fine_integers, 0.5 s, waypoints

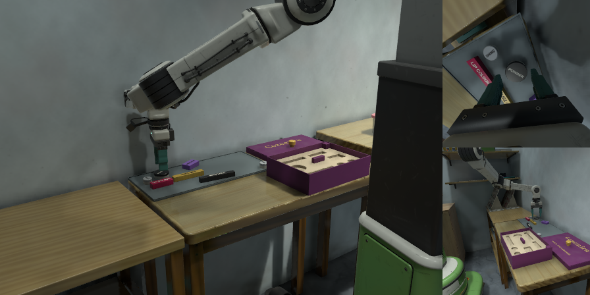R 769 250 51, 0 0 -100, 100 -5 0, 60. Base. Camera -523 523 535, 89 -33 -31, -36 -93 -2
76944,25049,5146,-22716,-21635,-9,6007,0,0,0

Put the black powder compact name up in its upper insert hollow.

76963,25051,2759,-22715,-21639,-30,6007,16,-6,0
